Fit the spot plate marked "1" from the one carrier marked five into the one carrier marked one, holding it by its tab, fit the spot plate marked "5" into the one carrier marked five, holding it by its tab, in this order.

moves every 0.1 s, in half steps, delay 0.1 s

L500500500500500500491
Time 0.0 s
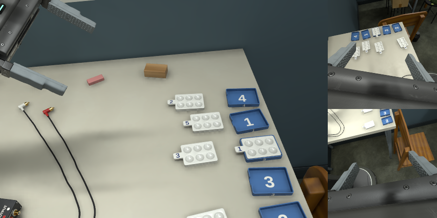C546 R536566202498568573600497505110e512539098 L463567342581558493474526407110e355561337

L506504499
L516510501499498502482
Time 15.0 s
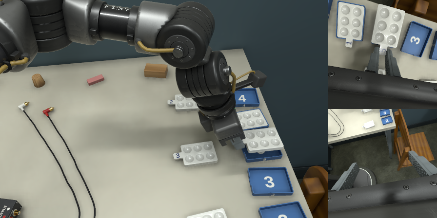C546 R536567202498568573600497505110e512539098 L532633347538592503509500400014e447556359

hold
hold
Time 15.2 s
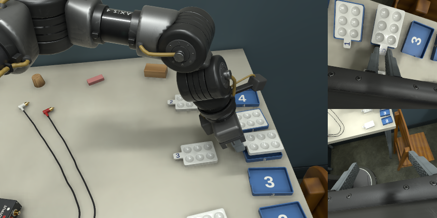C546 R536566202498568573600497505110e512539099 L532635347538592503509500400014e447557359

hold
L498500499
L498504499
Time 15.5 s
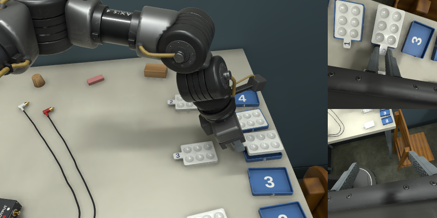C546 R536566202498568573600497505110e512539099 L532635347538592503509500400014e447557359

L498508499
L500510500
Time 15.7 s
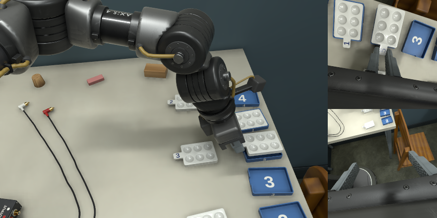C546 R536566202498568573600497505110e512539099 L532636347538592503509500400014e447557359

L500510500
L500510500
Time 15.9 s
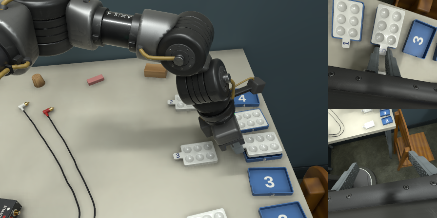C546 R536566202498568573600497505110e512539099 L532637347538592503509500400014e447558359

L498508499
L498508499
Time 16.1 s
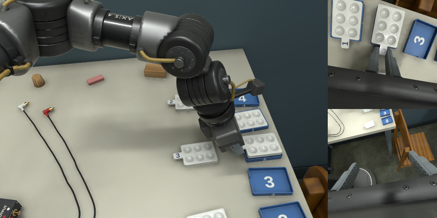C546 R536566202498568573600497505110e512539099 L532638347538592503509500400014e447558358

L500508500
L501508498
